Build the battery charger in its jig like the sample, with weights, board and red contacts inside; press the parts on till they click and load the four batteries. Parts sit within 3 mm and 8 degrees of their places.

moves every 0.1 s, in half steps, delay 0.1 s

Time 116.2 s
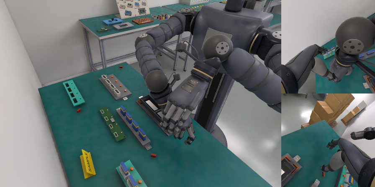C539 R534631350500600500575500434071t515504625i524590626m506589625r490540566l479539560e505586442 L527599342500600500575500566096t515512623i521394624m504394625r487393622l472396602e615587336

Rt500490500i494512500m498466479
Rt500486499i493513498m500460458
Rt500489498i494509497m501475460
Rm501489476
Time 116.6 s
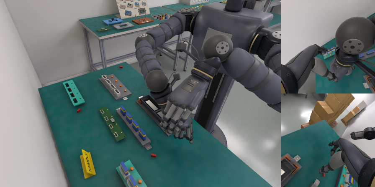C539 R534631350500600500575500434069t515491624i517602625m505548593r490540566l479539560e505586442 L528599342500600500575500566096t515512623i521394624m504394625r487393622l472396602e615587336

hold
Ri500504499m500499495
hold
hold
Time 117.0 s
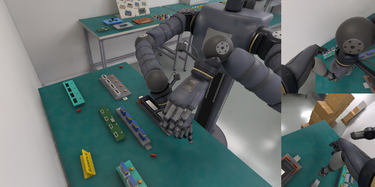C539 R534631350500600500575500434071t515488623i515603624m506543576r490540566l479539560e505586442 L528599342500600500575500566096t515512623i521394624m504394625r487393622l472396602e615587336

hold
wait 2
R488498508500502500500t500510501i500496501 L513496497500502500500
R470498517500504500500t501516501i500489502 L531496494500506500500
R446504530500506500500t500516497i500487501 L557500488500510500500
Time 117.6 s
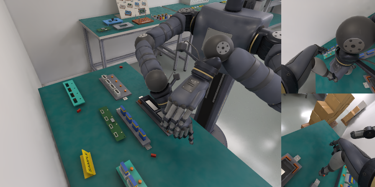C539 R533631350500600500575500433069t515490623i515604624m506544575r490540566l479539560e504586442 L528599342500600500576500566096t515512623i521394624m504394625r487393622l472396602e616587336

R424510544500510500500t500513490i500487495 L581506481500514500500
R410514552500512500500t501513484i500489490 L596512478500518500500
R404514556500512500500t501510486i501488483e456504565 L599516478500518500500
R401512556500514500500t501510492i501489487 L590518479501516498500
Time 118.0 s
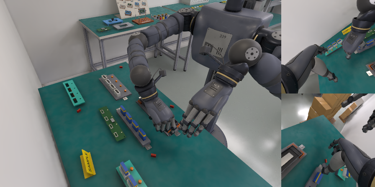C539 R518633359500600499570500428038t516511615i515586620m506544575r490540566l479539560e496589453 L545600338500600500582500557096t515512623i521394624m504394625r487393622l472396602e635589334

R401512556501514498500t500503497i501490493 L577518483501514498500
R400514555501512498500t500505499i500497498 L553518489500510500500
R399516556502512501500t499500500 L532518493500506500500
R399530556502512501500t500504499i501496498m500500498r500500499l500501499e483508546 L514512496
